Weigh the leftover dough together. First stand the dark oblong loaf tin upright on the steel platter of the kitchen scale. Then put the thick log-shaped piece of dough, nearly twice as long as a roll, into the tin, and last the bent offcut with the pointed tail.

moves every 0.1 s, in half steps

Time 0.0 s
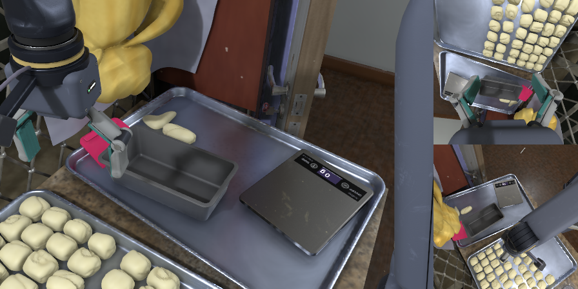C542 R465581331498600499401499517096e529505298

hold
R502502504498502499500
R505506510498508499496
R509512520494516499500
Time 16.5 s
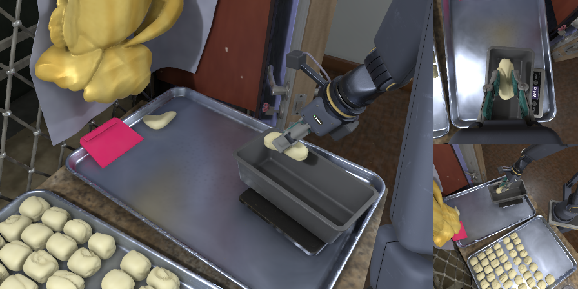C542 R540612381460585533563500577024e548508317

R574510437496510495500
R569520442496510495500
R554536454495506497500
R541550469495504497500
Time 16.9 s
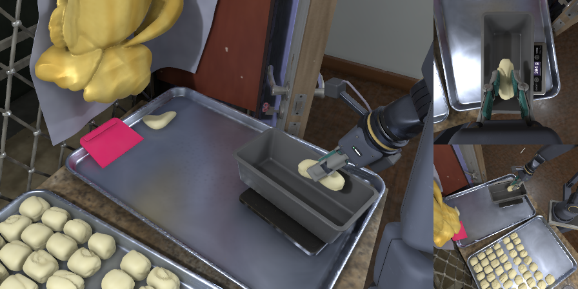C542 R553618370464587534568500573024e552507313

R523564481
R510572492e511532570
R505566496
R504554498
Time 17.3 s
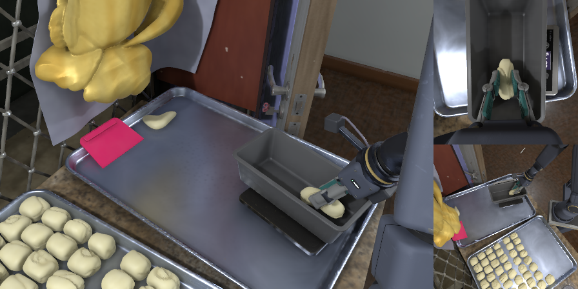C542 R556633368464587533568500573024e555513327

R500536500
R498520499500502500516
R500510500
hold
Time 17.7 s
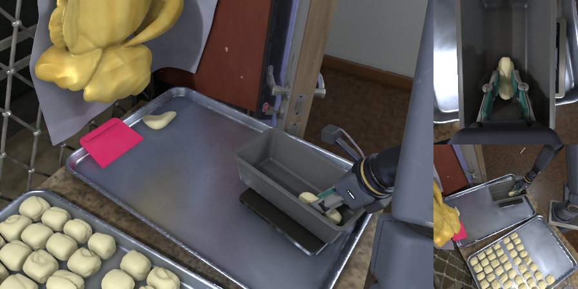C542 R556637368465587533569500572024e557517332

hold
hold
hold
hold
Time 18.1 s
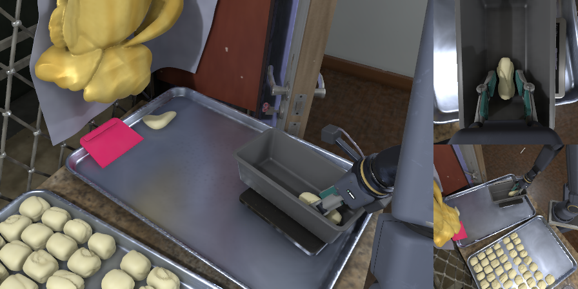C542 R556637368465587533569500572040e556517333

hold
hold
hold
R500486500
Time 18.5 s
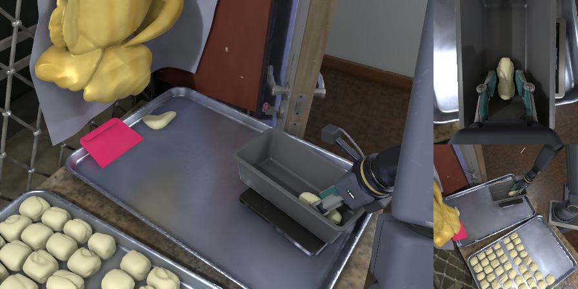C542 R556637368465587533569500572040e556517332

R500468500
R499448502
R495432504500498500500
R485432512502496501500
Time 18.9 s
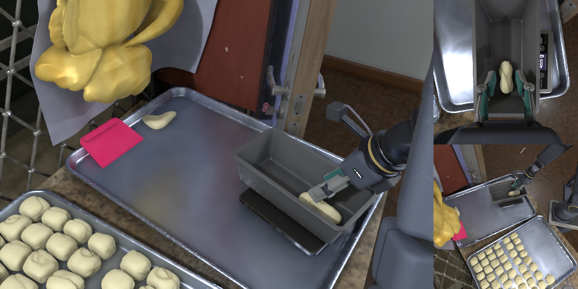C542 R555624369465587533568500573040e554510322

R475442522502494504504
R460458534504490505500
R448474546506488506507
R436490554506486509500
